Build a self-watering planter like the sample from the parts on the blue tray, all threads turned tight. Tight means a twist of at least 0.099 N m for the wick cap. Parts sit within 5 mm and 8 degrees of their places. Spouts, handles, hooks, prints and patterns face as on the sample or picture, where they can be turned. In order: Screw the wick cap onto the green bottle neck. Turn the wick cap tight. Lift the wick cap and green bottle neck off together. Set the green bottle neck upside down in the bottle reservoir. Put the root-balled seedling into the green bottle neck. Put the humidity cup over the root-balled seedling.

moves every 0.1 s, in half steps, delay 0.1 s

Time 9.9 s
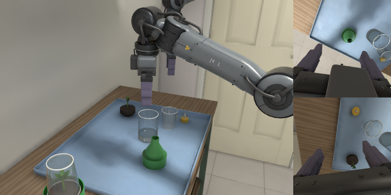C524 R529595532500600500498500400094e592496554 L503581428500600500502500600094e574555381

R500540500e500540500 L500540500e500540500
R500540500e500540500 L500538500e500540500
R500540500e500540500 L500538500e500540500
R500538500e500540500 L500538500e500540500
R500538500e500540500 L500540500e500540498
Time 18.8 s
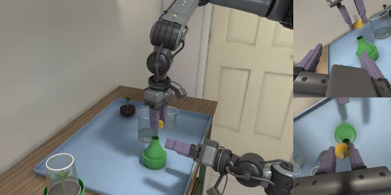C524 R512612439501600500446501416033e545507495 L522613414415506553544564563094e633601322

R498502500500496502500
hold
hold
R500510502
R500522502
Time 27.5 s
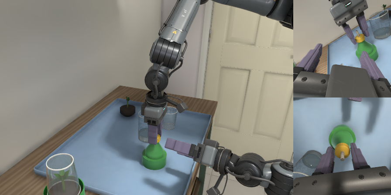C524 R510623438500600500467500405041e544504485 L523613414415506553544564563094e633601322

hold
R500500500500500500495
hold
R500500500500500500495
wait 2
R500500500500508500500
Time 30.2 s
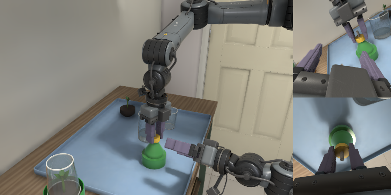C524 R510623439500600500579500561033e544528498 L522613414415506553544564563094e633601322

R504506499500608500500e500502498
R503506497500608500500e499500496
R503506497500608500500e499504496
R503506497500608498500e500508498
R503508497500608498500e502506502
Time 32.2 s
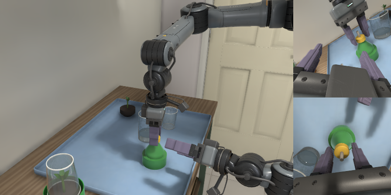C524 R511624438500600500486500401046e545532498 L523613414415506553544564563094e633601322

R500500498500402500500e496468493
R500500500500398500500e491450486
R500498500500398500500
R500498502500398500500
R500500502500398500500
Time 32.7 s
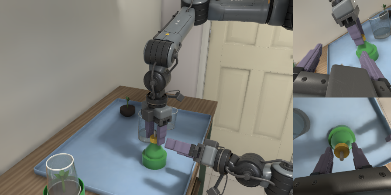C524 R511624438500600500571500430046e544524496 L523613414415506553544564563094e633601322

R500502500500398500500
R500500498500398500500
R500500500500400500500
R500500502500400500500e499470488
R500500500500398500500
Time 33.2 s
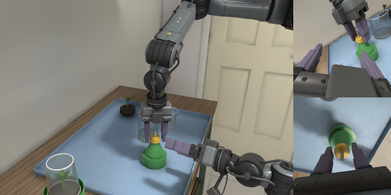C524 R511624439500600500598500518046e544518494 L523613414415506553544564563094e633601322

R498498500500398502500
R500500500500406500500e500472484
R500500500500442500500
R500500500500480500500
hold
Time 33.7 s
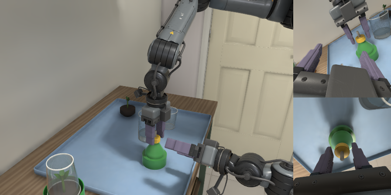C524 R511624439500600500559500580046e544511490 L523613414415506553544564563094e633601322

hold
R498500500500500500495
hold
hold
hold
R500500500500500500495
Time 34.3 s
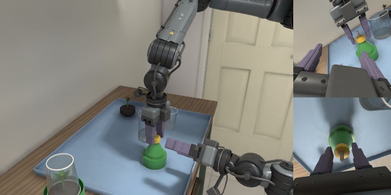C524 R511624439500600500559500581041e543511490 L523613414415506553544564563094e633601322

hold
R500500500500500500495
hold
R500500500500502500495
hold
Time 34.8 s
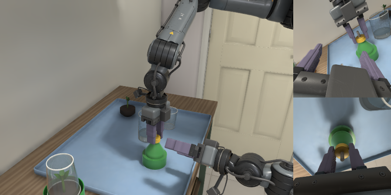C524 R511624439500600500559500581033e543511490 L523613414415506553544564563094e633601322

R500500500500506500500
R500502500500542500500
R500504500500582500500
R502506500500598500500e500530516
R502506498500602500500
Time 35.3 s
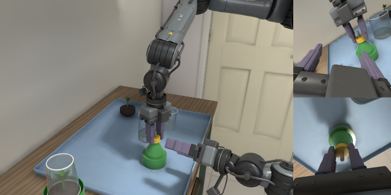C524 R510624439500600500582500558033e543514492 L523613414415506553544564563094e633601322

R502506498500604500500
R502506498500602500500e499528515
R502506498500602500500
R502506498500602500500
R502508498500602500500e502530508
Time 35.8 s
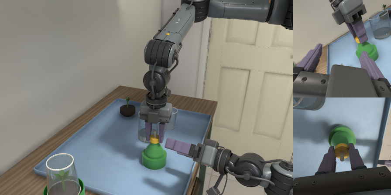C524 R511624439500600500594500465033e544521495 L523613414415506553544564563094e633601322

R500510498500602500500e503524505
R500510498500602500500
R500512498500604502500
R500514500500604502500
R500514502500596500500e502528502
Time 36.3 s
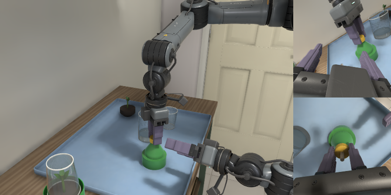C524 R510624438500600500525500403033e544528497 L523613414415506553544564563094e633601322

R502514502500562500500e502518502
Re500508498
hold
hold
R506500501 L504500501
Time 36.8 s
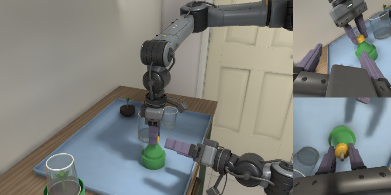C524 R510624438499600500480500402033e545531498 L522613414415506553544564563094e633602322

R506484501498500498500 L507498503
R500458502490484502500 L510496506
R495438507479466509500 L510494510
R495440513469450517500 L516492515
R498448519462440523500 L518492516
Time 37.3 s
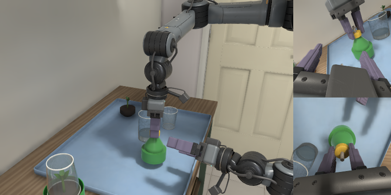C524 R510616439497600492492492401033e547528506 L524612415415506553544564563094e634602323

R503450514461436529500e560490610 L503492512
R508450500463436537500 L482492504
R514452482465438543500 L474492502
R518456471467442544500 L480494501
R517466476475456536500 L488498501
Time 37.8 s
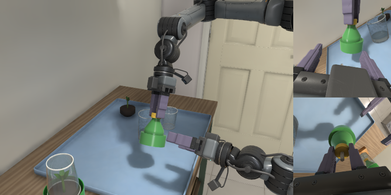C524 R512602440484587453554468422033e563526533 L523609418415506553544564563094e633603325

R511474483483472526500 L492498500
R504486491491486514500
hold
hold
R500500500500500500500
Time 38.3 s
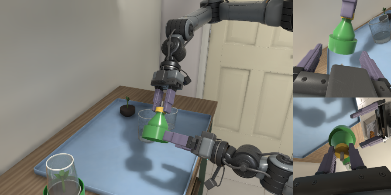C524 R514596436480576438577473442033e570529540 L521609418415506553544564563094e631603325

hold
L495500505
L482500512
L471500519
L468500522
L466500522
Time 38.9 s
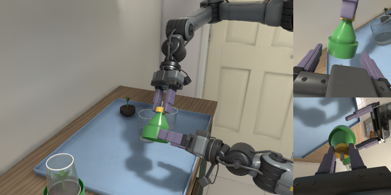C524 R514596436480576438577473442033e570529540 L517609421415506553544564563094e628605328

L466502522
L468502520
L471502517
L476502514
L484502510
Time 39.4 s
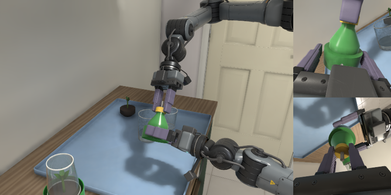C524 R514596436480576438577473442033e570529540 L508609426415506553544564563094e621606335

L491500506
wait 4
L500500500500500500478
hold
hold
hold
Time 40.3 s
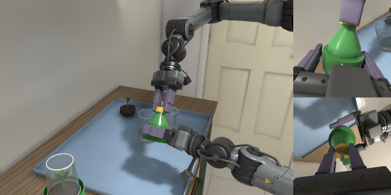C524 R514596436480576438577473442033e570529540 L506609427415506553544564563094e619607337

hold
L500500500
hold
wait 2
R500500500500500502521
hold
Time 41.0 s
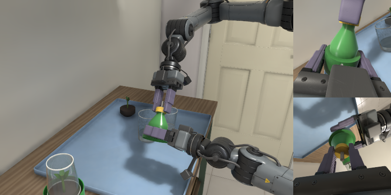C524 R514596436480575437577472442033e570529540 L506610428415506553543564563073e619607337

hold
hold
hold
hold
hold
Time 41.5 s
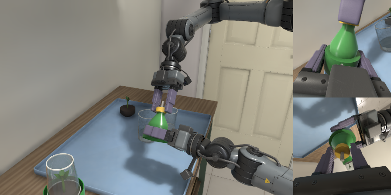C524 R514596436480575437577473442048e570529540 L506609428415506553543564563073e619607337

R500500500
R501494506
R505482515
R507466533500498502500
R511452551501496506500
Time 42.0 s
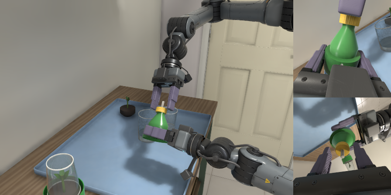C524 R515593438479575437577473442054e572528541 L506609427415506553544564563073e619607337

R504468571508484525500e555474543 L499498504
R487502589519466557500 L497494507497500503500
R477528599528456578500 L495488515482504512500
R473542600533454583500 L491478531457508526500
R471546599539456581500 L487466542437512539500
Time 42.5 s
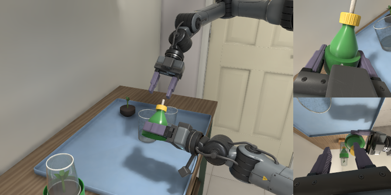C524 R513592461462571441591521465054e589525553 L506608430416506554540573555073e617606337

R470548601545458580500 L482456549429516547500
R470550603551460581500 L483452553423518550500
R473550607559462581500 L485452561422518555500
R475550608565466580500 L489452568423520558500
R476550610572468576500e519508504 L492458576423520560500
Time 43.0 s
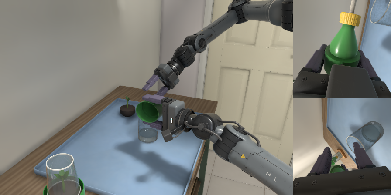C524 R505605489433556452552582523054e607530559 L501595445422508562500599487073e597602337

R480550609578472573500 L495466579424520562500
R482548609581478570500 L499470584424522564500
R483552608585482567500 L503476585427522566500
R475554600588486562500 L505484585429522565500
R466556584587492556500 L506492581433522564500
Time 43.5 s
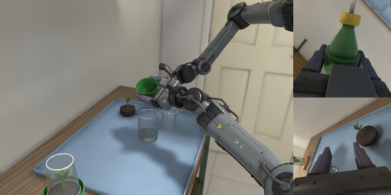C524 R499619520411534469490551585054e607536559 L501587468430510570442549435073e574590344

R462548548573498543500 L503506557446518553500
R465536516552500529500e444560461 L501516531463512537500
R478520501526500517500 L503514512482506519500
R491506498
R500502502500502500500
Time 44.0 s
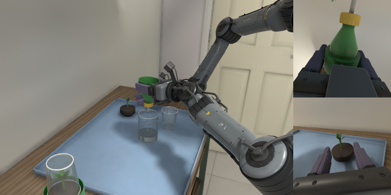C524 R492629529404519480480500598054e594551550 L501589479434512574425499434073e563581352

R500500500
R495500497500500500465 L500504500
R487504495500500500500 L500522500
R480510492 L500542500
R475512489 L502554500
